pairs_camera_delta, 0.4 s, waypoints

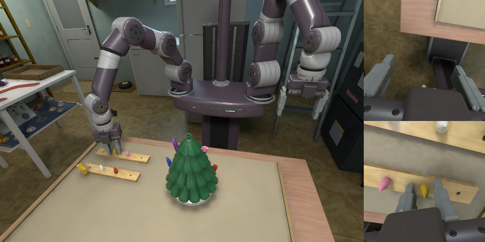R -280 125 771, 7 83 56, -99 14 -7, 30. L 382 -28 616, 7 82 56, -95 -12 29, 94. Base. Camera 1404, -7 -83 -56

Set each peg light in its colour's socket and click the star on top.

R: rotation rx=-0.2 ry=-0.1 rz=-0.1 grip=-30 | L: position x=+0 y=+0 z=+0 rotation rx=-0.2 ry=+0.2 rz=-0.3 | base forward=+0 left=+0 turn_left=+0.0
